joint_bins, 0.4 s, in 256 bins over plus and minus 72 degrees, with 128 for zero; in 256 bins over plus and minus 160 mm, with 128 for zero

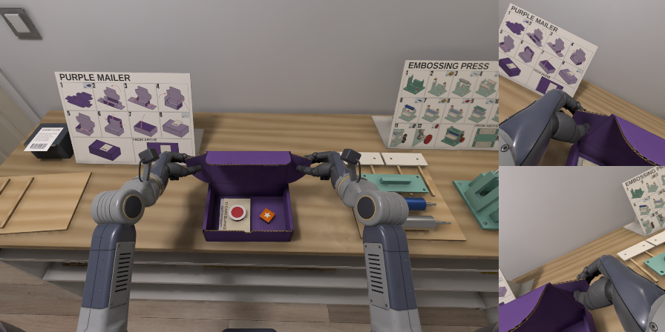R joints 67 6 -64 112 26 -54 51, 528 -142 163, 43 73 -52, 85 -53 -4, 4, tips 14 35 125, 23 53 126, 7 54 126, -9 40 66, -21 39 59. L joints 65 6 -62 112 26 -54 51, 528 141 160, 42 -73 -53, -85 -52 5, 3, tips 15 -37 124, 24 -52 126, 6 -58 126, -10 -40 66, -21 -39 59. Torso joints 601. Base. Head 0 50. Camera 109 0 658, 64 0 -77, 0 -100 0

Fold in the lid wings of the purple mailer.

106 124 113 137 53 107 205 0 129 140 124 127 126 126 127 122 125 128 128 126 128 128 126 108 122 113 138 53 109 203 1 129 120 124 127 131 126 127 136 124 128 128 125 129 128 125 128 128 128 128 128 128
